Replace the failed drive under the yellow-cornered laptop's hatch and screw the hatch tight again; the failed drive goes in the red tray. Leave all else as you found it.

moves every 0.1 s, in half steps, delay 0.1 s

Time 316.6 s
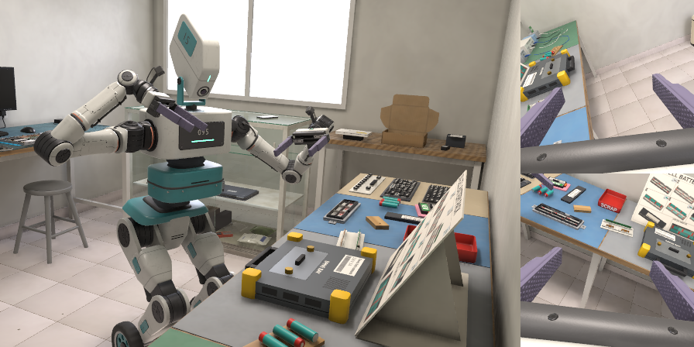C514 R455555608586547479482489402128e353571585 L531578648450529418418516556128e541617744

hold
R500496500 L500496500
R500486500e500486500 L500486500e500486500
R500472500e497470501 L500472500e499470502
R500460500e500460500 L500460500e500460500
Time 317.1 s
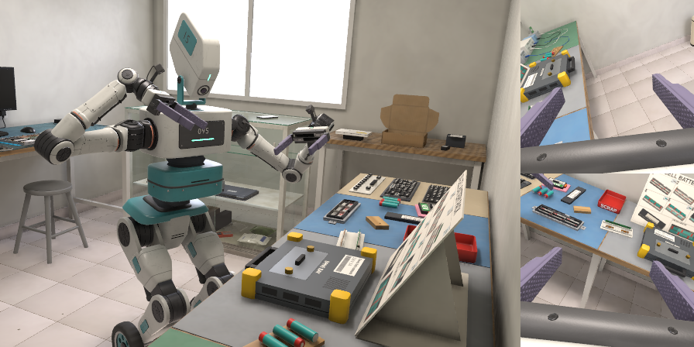C514 R456553608586547479482489402128e353570585 L531576647450529418418516556128e541616744

R500450500e509456496 L500452500e504454498
R500450500e509456496 L500452500e504454498
R500456500e505456499 L500454500e503456499
R500460500e503460499 L500458500e500460500
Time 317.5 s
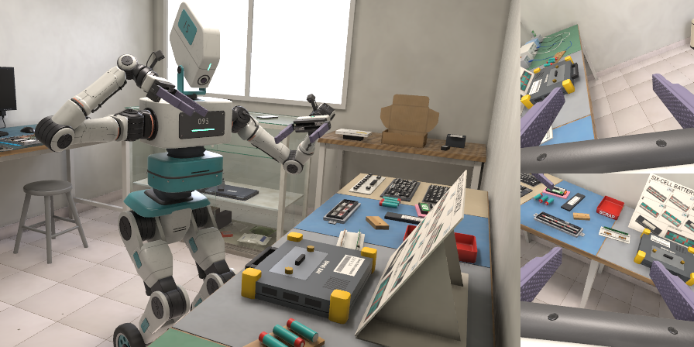C514 R455542608586547479482489402128e354561585 L531566647450529418419516556128e542606743

R500460500e500460500 L500460500e500460500
R500462500e499460502 L500462500e500462500
R500462500e500462500 L500462500e500462500
R500464500e497462501 L500464500e497464501
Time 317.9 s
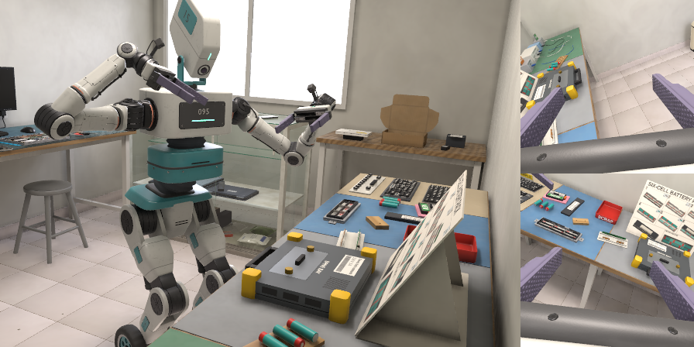C514 R455533608586547479482489402128e354552584 L531557647450529418419516556128e542597743

R500462500e497460501 L500462500e497462501
R500460500e497458501 L500460500e499460502
R500462500e496460502 L500462500e499462502
R500472500e488466505 L500472500e495468504
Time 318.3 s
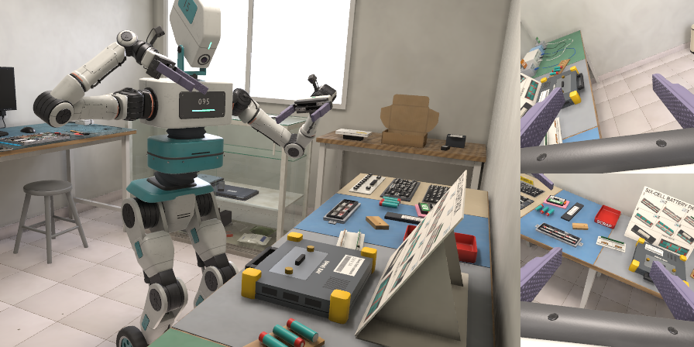C514 R455525608586547479482489402128e354543585 L531548647450529418418516556128e542588743

R500486500e490480506 L500486500e494482503
Re494494503
hold
hold
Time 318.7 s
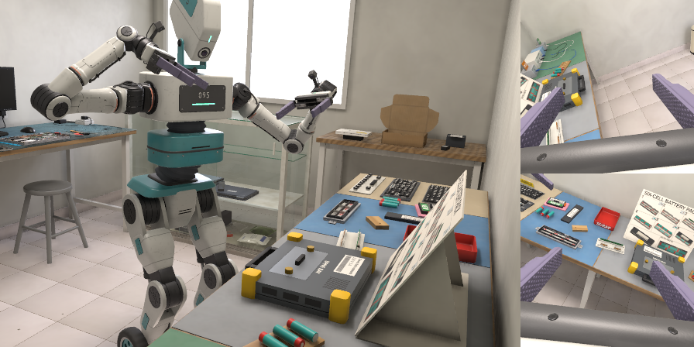C514 R455522608586547479482489402128e352538586 L531545648450529418418516556128e541584744

hold
hold
B500500497
B500500489
B500500479
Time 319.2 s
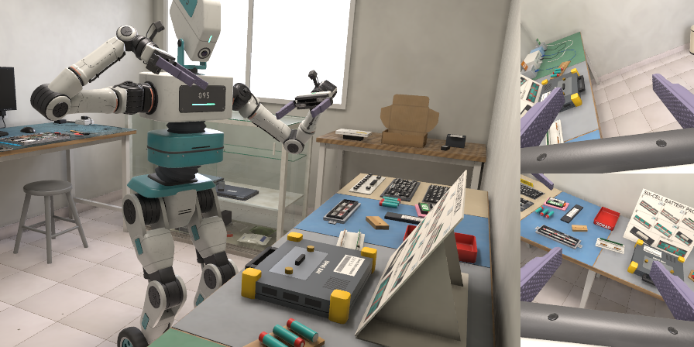C514 R455522607586547478481489402128e352538586 L531545647449529419419516556128e541584743

B500500469
B500500459
L498500499 B500500449
R498500499 B500500442
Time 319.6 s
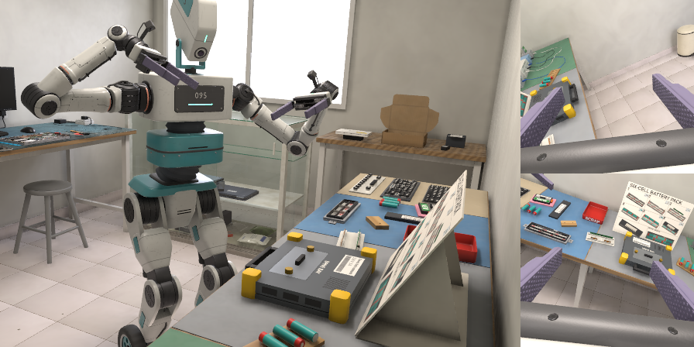C514 R444522605583547469471489405128e342538593 L524545636441529425425516565128e544584733

L498498499 B500500435
B500500430
B500500426
L498500499 B500500423
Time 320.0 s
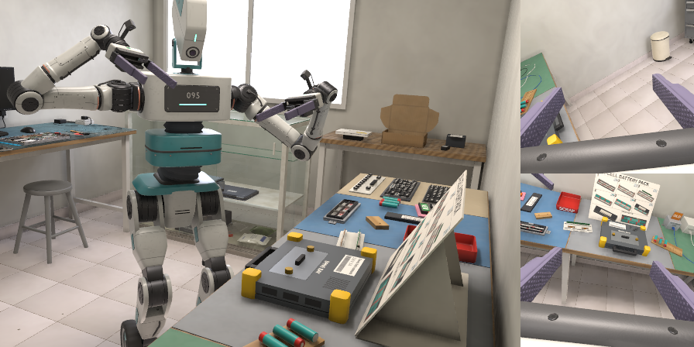C514 R424522603575547453452489413128e321538612 L508545617427529438440516579128e548584709

R499500502 B500500422
L500500500 B500500422
B500500424
B500500427
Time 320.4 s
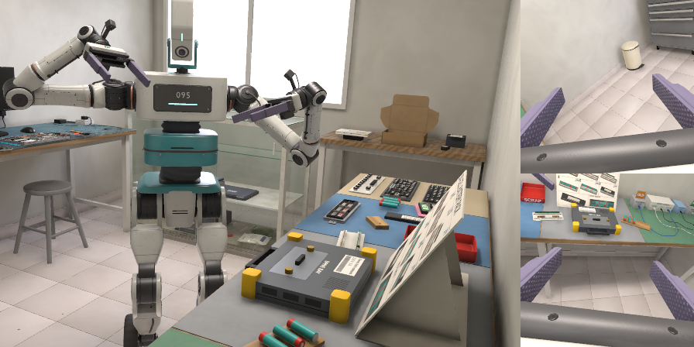C514 R400522607562547436433489427128e302538639 L485545600414529458461516591128e545584680

B500500432
B500500438
B500500445
B500500453
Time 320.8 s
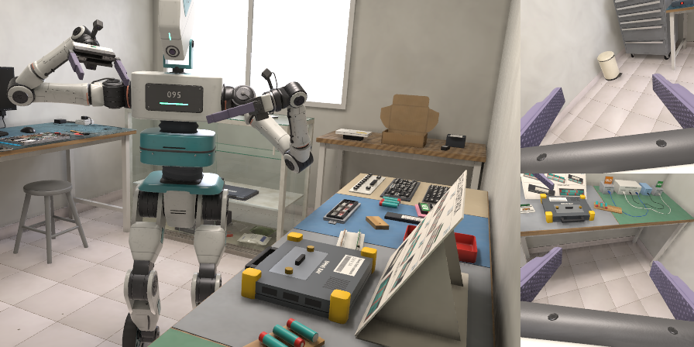C514 R380522614547547425419489442128e292538667 L462545590407529476480516597128e538584655

R501500498 B500500462
L503500499 B500500472
B500500482
hold
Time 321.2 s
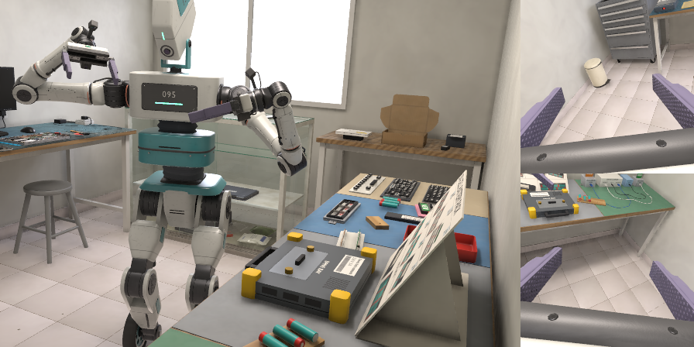C514 R371522619539547421414489451128e288538683 L450545587405529486490516598128e531584641

L502500501 B504500502
R503500499 B511500510
R502500497 B519500517
B527501524
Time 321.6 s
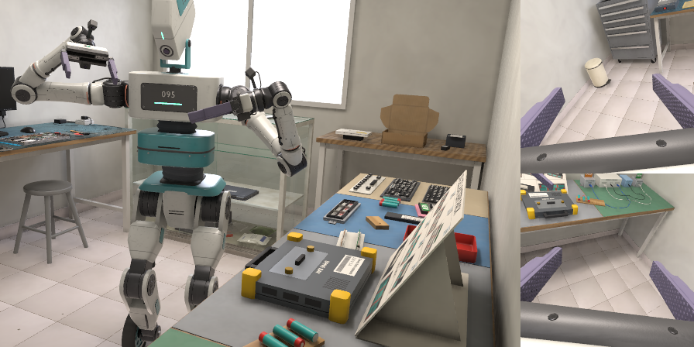C514 R372522616540547421414488450128e288538681 L452545584406529484489516598128e531584640

L501500498 B535501530
B542501536
L501502498 B549502542
B554502548
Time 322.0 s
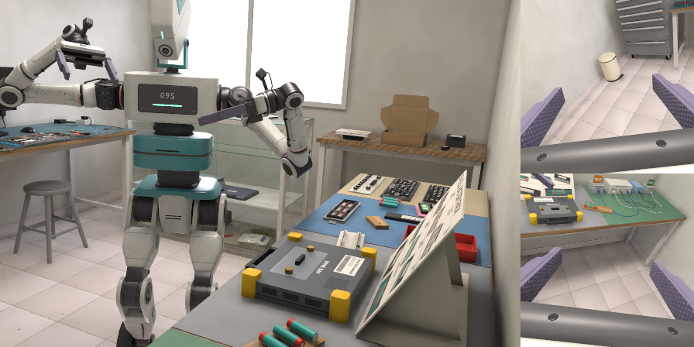C514 R379522594548547425420489441128e289538653 L462545571408529475479516596128e535584635

R504500498 B559503552
L503500499 B563503555
B566504558
B568504560
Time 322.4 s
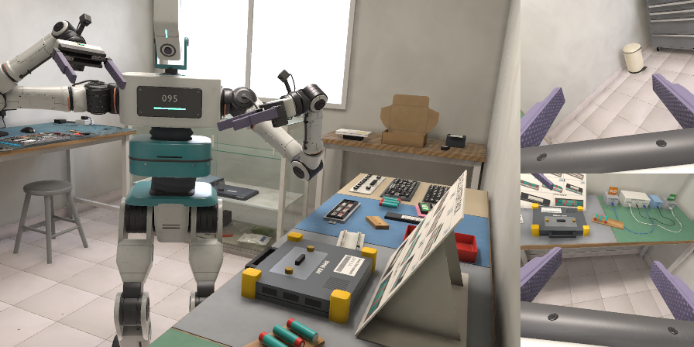C514 R397522561559547434430489429128e297538606 L482545552413529460464516592128e543584627

B569504561
B569504561
B568504560
B566504558
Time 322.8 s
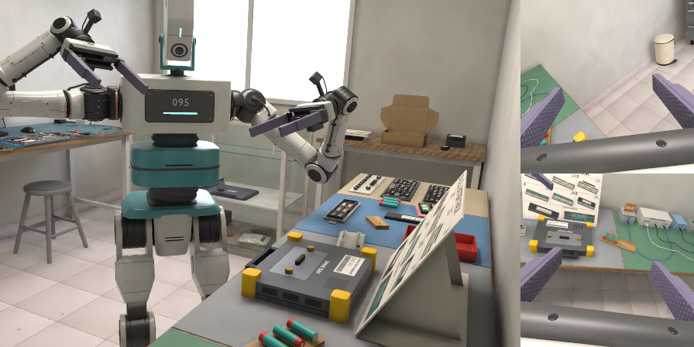C514 R422522528571547447445489417128e316538554 L508545535422529445447516583128e553584620

B563503556
B559503553
B555503549
B550502544
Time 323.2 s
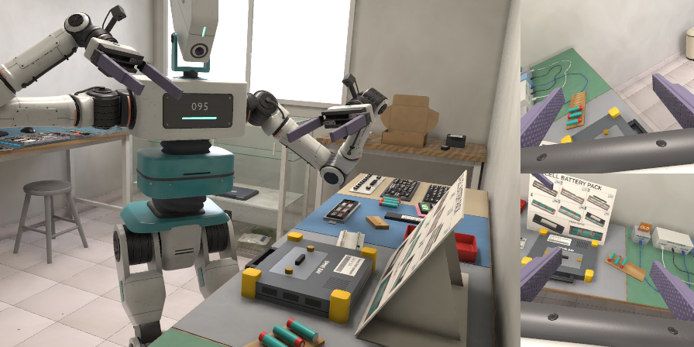C514 R451522502579547459460489409128e342538509 L534545523432529432434516573128e564584615

B543501538
R497500501 B536501532
L497498501 B529501525
B521500519
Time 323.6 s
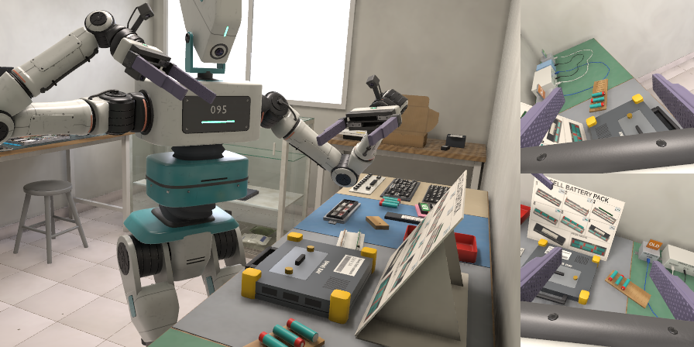C514 R472522488583547468470489405128e365538481 L552545518440529425426516565128e573584613

B513500512
R496498502 L496498500
hold
hold
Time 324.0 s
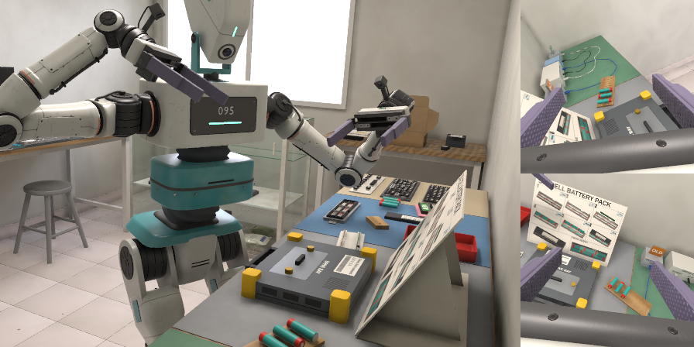C514 R477522485583547471473489404128e373538472 L556545517442529424424516563128e575584612

R498500499
hold
hold
hold
R509524475499496509460 L493516500497508477460
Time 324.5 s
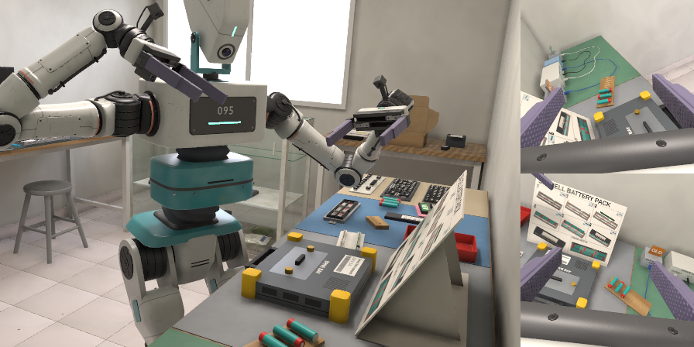C514 R477522485583547471473489404128e372538473 L556545517442529424424516563128e575584612

R519550451499490518460 L484536500493516452460
R522570446499484522460 L478552499490526432460
R522582453498480527460 L476560502490536421500
R521590459497478529460 L475564504491544419460
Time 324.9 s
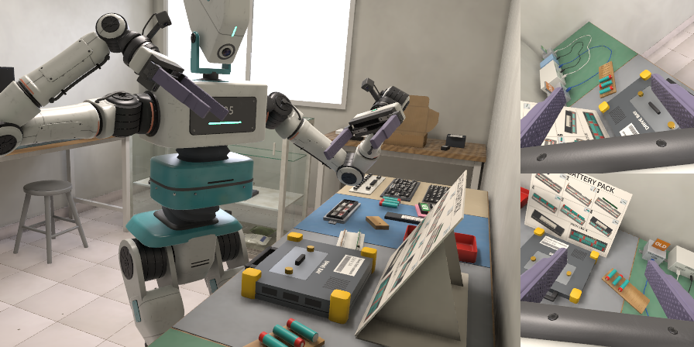C514 R480531477580556476481485403103e373542472 L553552517445543428441541570114e577581611

R520592461497476529460 L475566504493548420460
R520590456500476528460 L475564504495554424460e518466473
R523588448500476528460 L474562506499562426460e523456476
R524590447501474526480 L475562507502566432460e523446472
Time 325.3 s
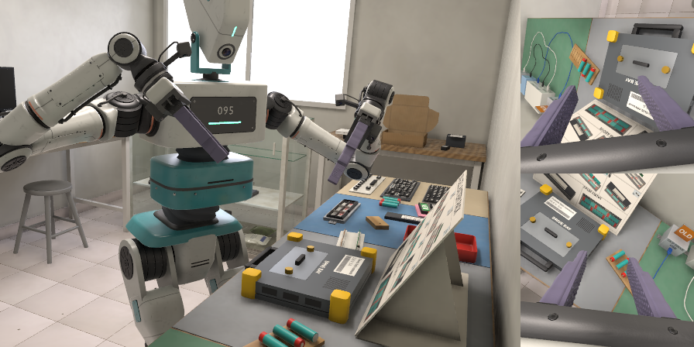C514 R485551468569572490503483401048e379549469 L547566518457570443503564577088e581575606

R522590446502472524500 L475560507505570436460e521442468
R522588446503472523500 L475560507509574440476e517440459
R523586448503472523500 L475560507513576445500e513438450
R523584448504472521500 L477560508516580452500e507434444
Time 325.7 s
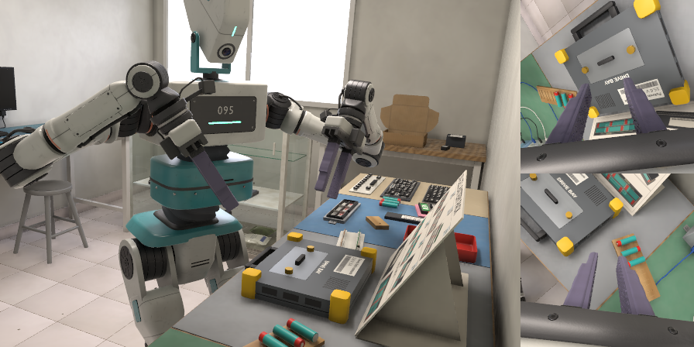C514 R490571456554584505527488404028e391555465 L542580519474590465569543558048e585563598

R522578450505472519500 L476558509519582458500e499434437
R517564459505478515500 L478554510523578465500e490440432
R512546470504484509500 L482552508524570470500e483452433
R505522482500492504500 L488550505517548482500e485476454
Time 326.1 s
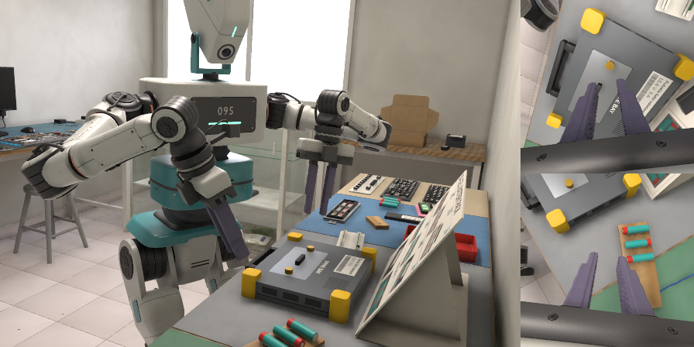C514 R495589445539590520547499412028e406558463 L537593521492599490599509508028e585549585

L494544503508524493500e492500482
L498526503504508498500
hold
hold
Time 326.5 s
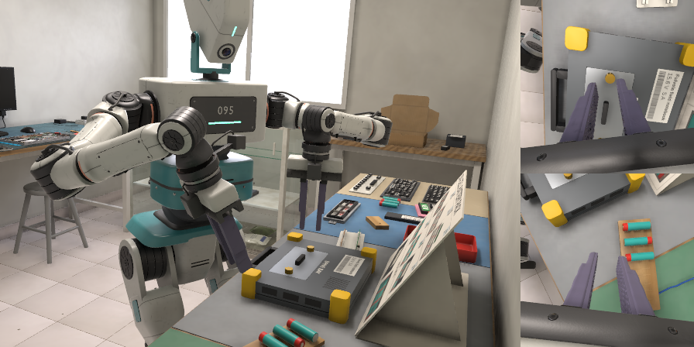C514 R495591443537591521551500414028e409558462 L535601522500600500599500485028e583546578

L498500499499500502500
hold
L500502500500502500500
L503512499500512500500
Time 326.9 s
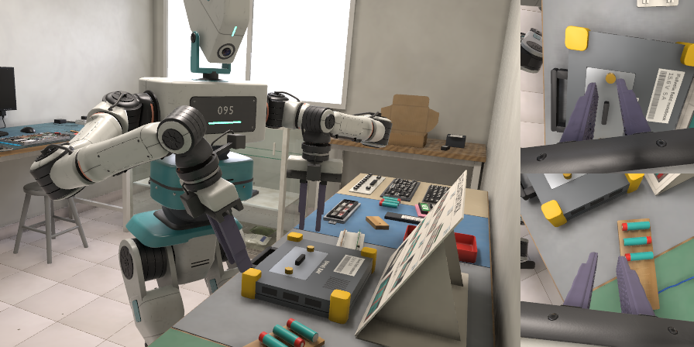C514 R495591443537591521550500414028e409558462 L535601522500600500599500485028e583546578

L503524499500524500500
L504530498500528500500
L505532499500528500500
L504532500500528500500
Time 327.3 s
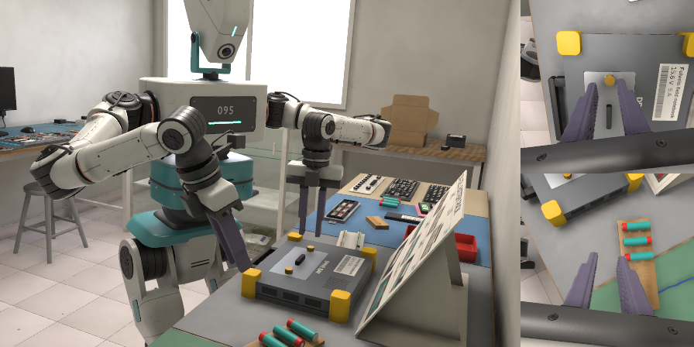C514 R495591443537591521550500414028e409558462 L535606521500600500595500470028e583548579

L503530499500528500500
L503528499500518500500
L500526500500506500472
L500516500
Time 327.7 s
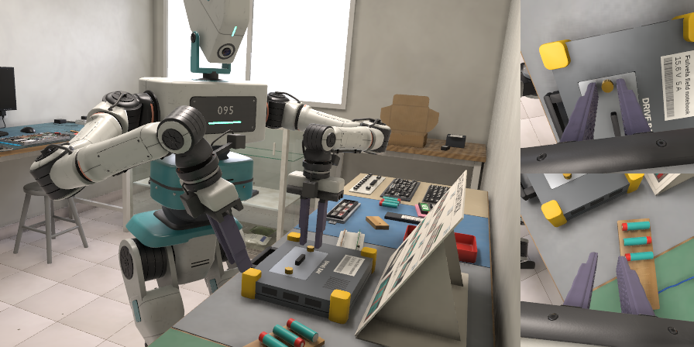C514 R495591443537591521550500414028e409558462 L536613521500600501588500453028e583551580

L500508500
hold
hold
hold
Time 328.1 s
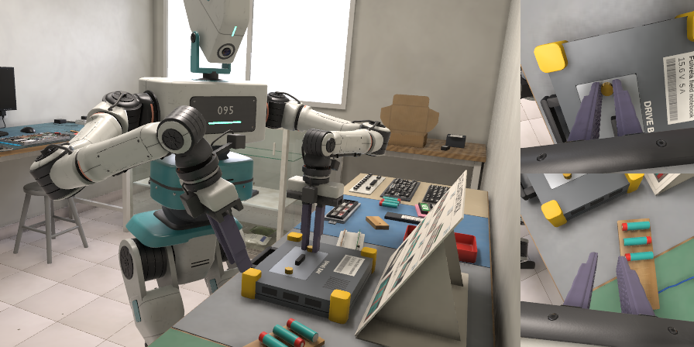C514 R495591443537591521550500414028e409558462 L536615521500600500588500453017e583552580

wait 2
L500500500500454500500
L500500500500408500500
L500500500500392500500
L500500500500392500500
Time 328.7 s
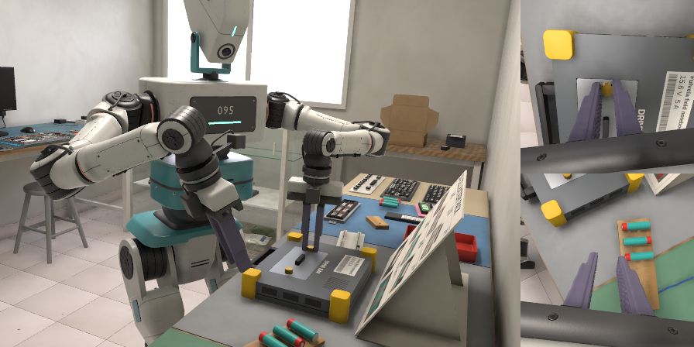C514 R495591443537591521550500414028e409558462 L536615521500600500599500485016e582553580

L500500500498392499500
L500500500498390499500
L500500500500390500500
L500500500500392500500
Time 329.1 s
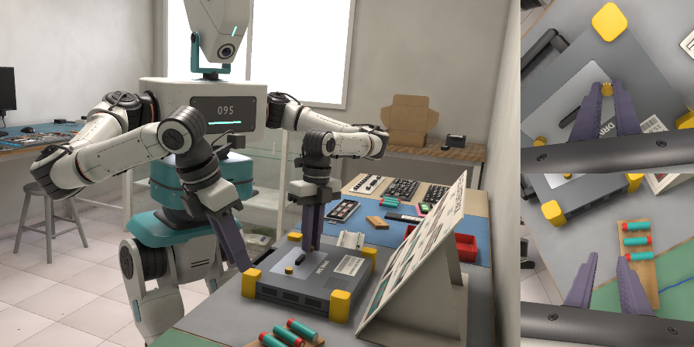C514 R495591443537591521550500414028e409558462 L536615521500600500578500563016e582556580

L498500499500392500500
L498500499500392500500
L498500499500392500500
L498500499500392500500
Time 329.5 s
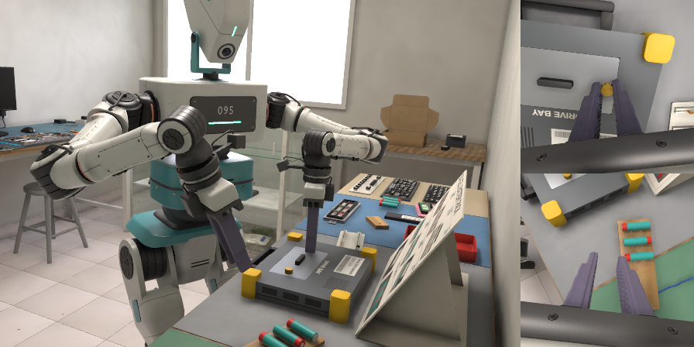C514 R495591443537591521550500414028e409558462 L536615521500600500507500600016e581558580

L498500499500390500500
L498500499500390500500e503494499
L498500499500392500500
L498500499500392500500
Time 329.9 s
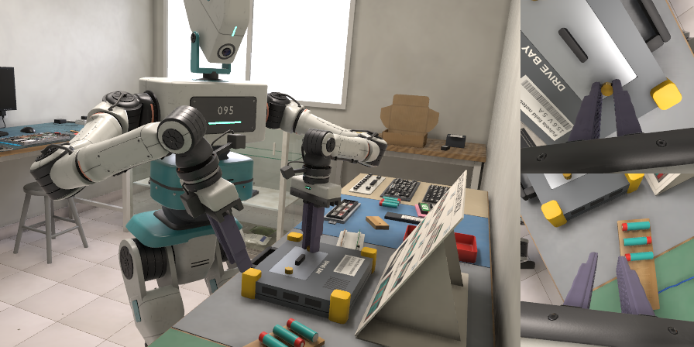C514 R495591443537591521550500414028e409558462 L536615521500600500431500572016e581559580

L498500499500392500500
L498500499500392500500e502494501
L498500499500392500500e504484500
R500502500 L501500498500392500500
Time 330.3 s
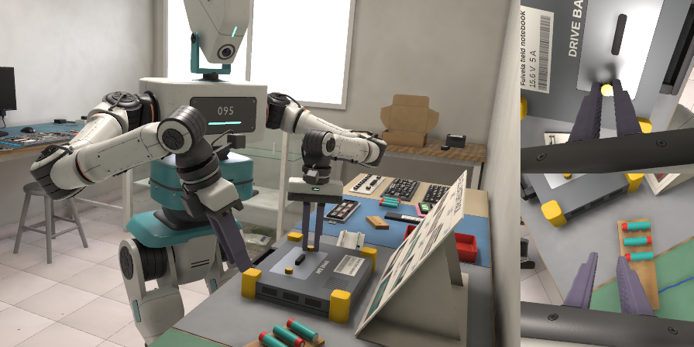C514 R495591443537591521550500414028e409558462 L536615521500600500400500499016e581560580

L501500498500390500500
L501500498500390500500e498506499
L501500498500392500500e504488500
L500500500500392500500
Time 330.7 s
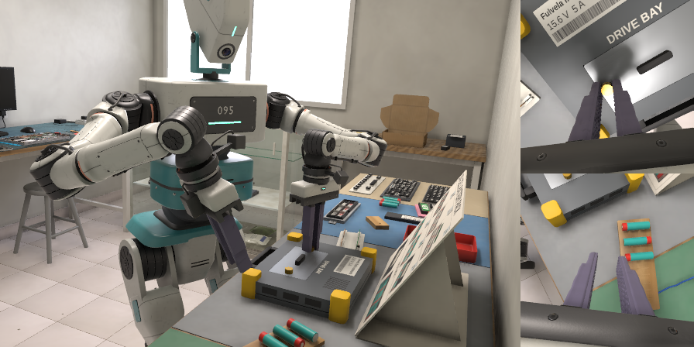C514 R495591443537591521550500414028e409558462 L536615521500600500433500426016e581560580

L500500500500390500500
L500500500500390500500
L500500500500392500500
L500500500500398500512
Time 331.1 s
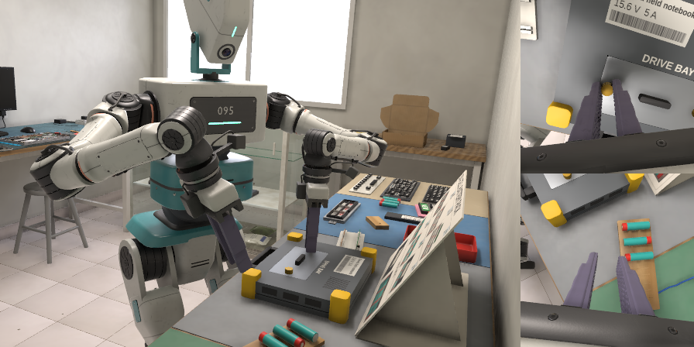C514 R495591443537591521550500414028e409558462 L536615521500600500510500400016e581561580

L500500500501430498500
L500500500501468498500
L500500500500488500500
hold
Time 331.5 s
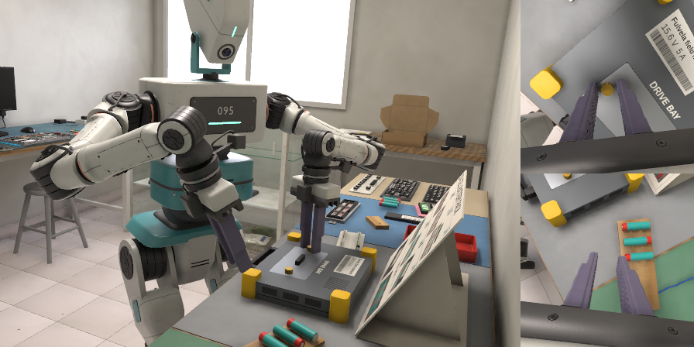C514 R495591443537591521550500414028e409558462 L536615521500600500559500419028e580563580

hold
hold
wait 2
L500500500500546500500
L500500500500592500500
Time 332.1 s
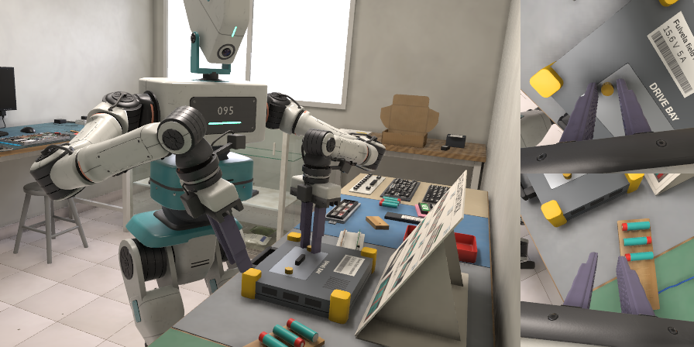C514 R495591443537591521550500414028e409558462 L536615521500600500560500420028e580563580

L500500500500608500500
L500500500500610500500
L500500500500610500500
L500500500500608500500
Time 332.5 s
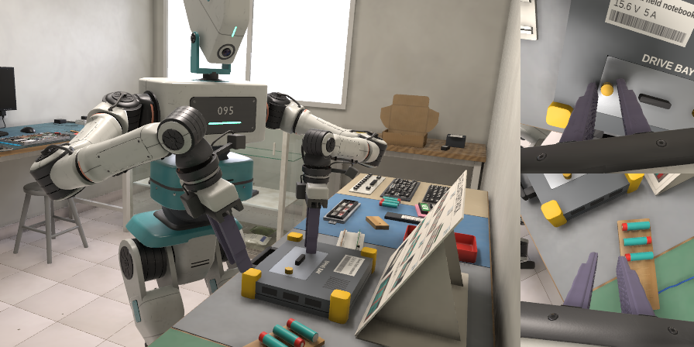C514 R495591443537591521550500414028e409558462 L536615521500600500489500401028e581560580

L500500500500608500500e506480501
L500500500500610500500
L500500500500610500500
L500500500500608500500
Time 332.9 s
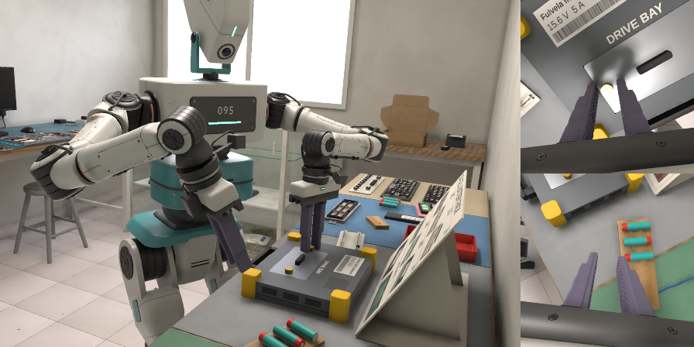C514 R495591443537591521550500414028e409558462 L536615521501600500419501441028e582556580

L500500500500608500500
L500500500500608500500
L500500500502608501500
L500500500502610501500
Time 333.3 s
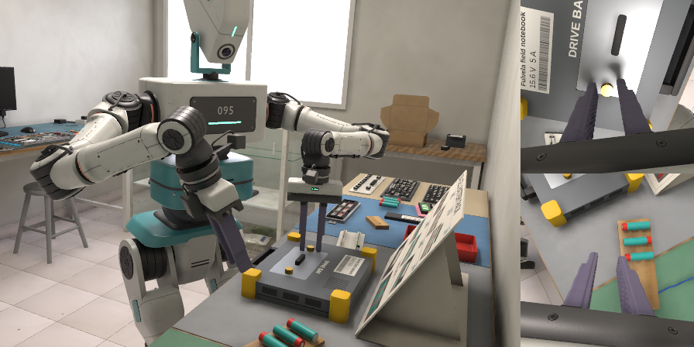C514 R495591443537591521550500414028e409558462 L536615521501600500402501520028e582554580

L500500500500610500500
L500500500500608500500
L500500500500608500500
L500500500500608500500
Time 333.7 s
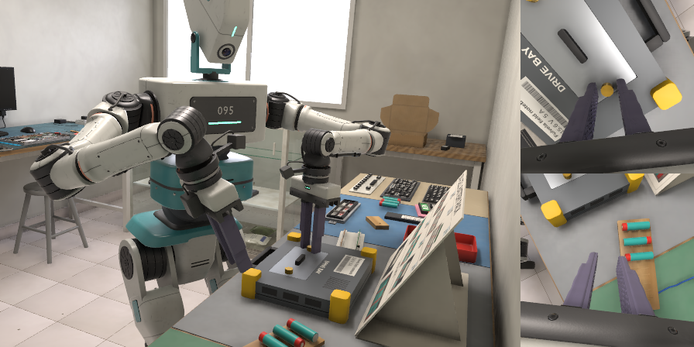C514 R495591443537591521550500414028e409558462 L536615521500600500448500586028e583552580

L500500500500608500500
L500498500502610501500
L500500500502610501500
L500500500500608500500
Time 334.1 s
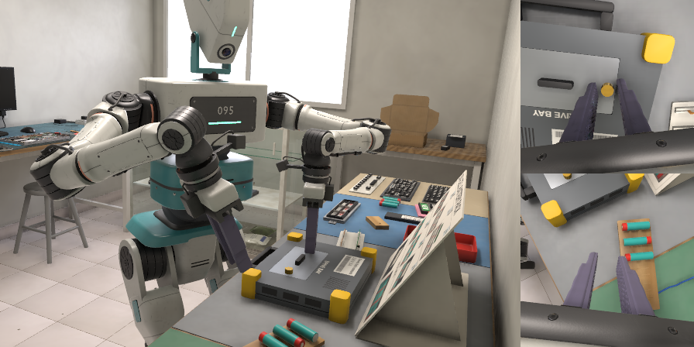C514 R495591443537591521550500414028e409558462 L536615521500600500528500596028e583550580

L500500500500608500500
L500500500500610500500
L500500500500610500500
L500500500500608500500
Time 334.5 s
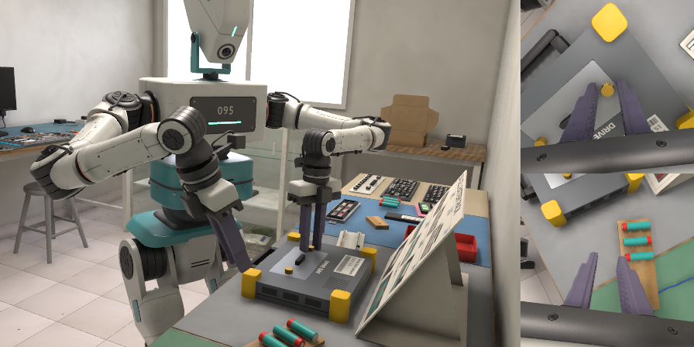C514 R495591443537591521550500414028e409558462 L536615521500600500590500544028e583549580

L500500500500608500500
L500500500500602500484
L500500500500570500500
L500500500500534500500
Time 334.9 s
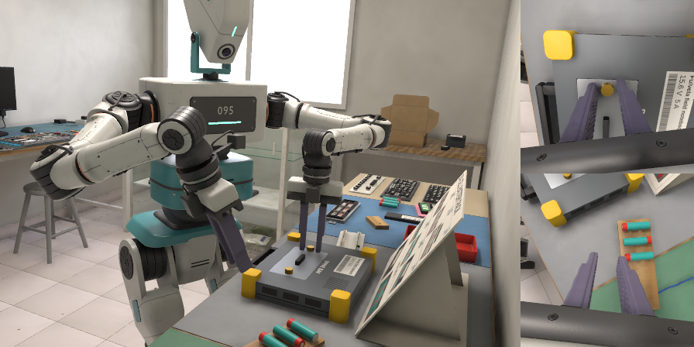C514 R495591443537591521550500414028e409558462 L536615521500600500594500466028e583548580

L500500500500512500500
hold
hold
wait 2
L500500500500454500500e499494497
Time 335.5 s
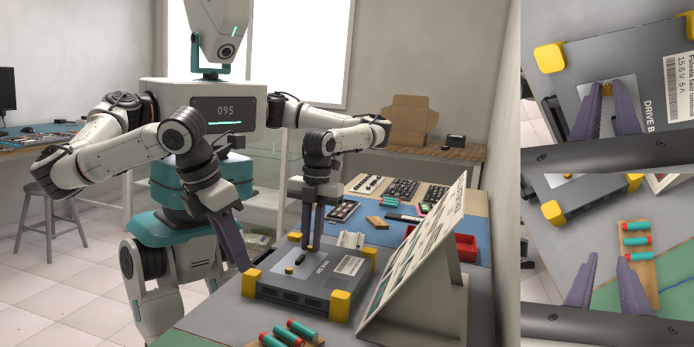C514 R495591443537591521550500414028e409558462 L536615521500600500587500452017e583547580

L500500500500408500500
L500500500500392500500
L500500500500392500500
L500500500500392500500
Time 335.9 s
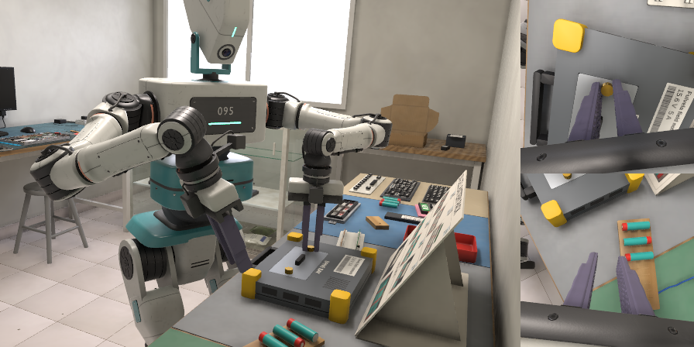C514 R495591443537591521550500414028e409558462 L536615521500600500600500504017e583547580

L500500500500392500500
L500500500500392500500
L500500500500390500500
L500500500500390500500
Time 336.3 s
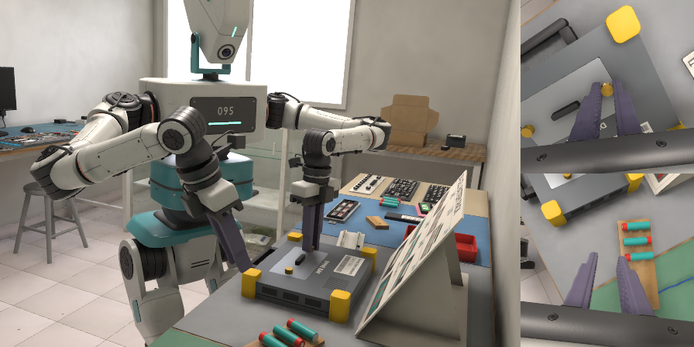C514 R495591443537591521550500414028e409558462 L536615521500600500565500576017e583549580

L500500500500392500500
L500500500500392500500
L500500500500392500500
L500500500500392500500
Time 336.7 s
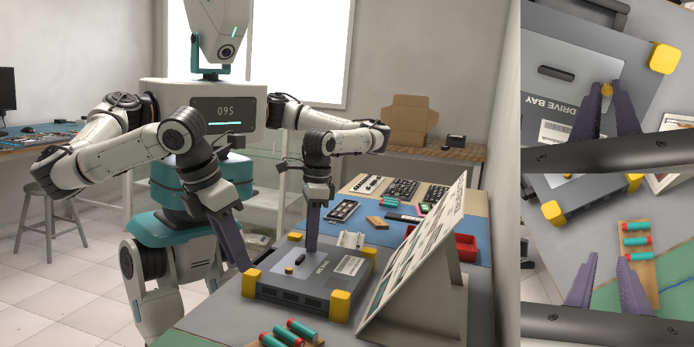C514 R495591443537591521550500414028e409558462 L536615521500600500488500599017e583551580

L500500500500390500500
L500500500500390500500e498502499
L500500500500392500500
L500500500500392500500
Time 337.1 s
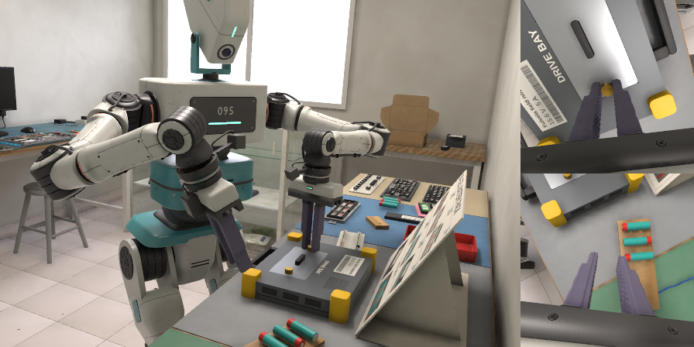C514 R495591443537591521550500414028e409558462 L536615521500600500419500558017e583553580

L500500500500392500500
L500500500500392500500
L500500500500390500500
L500500500500390500500
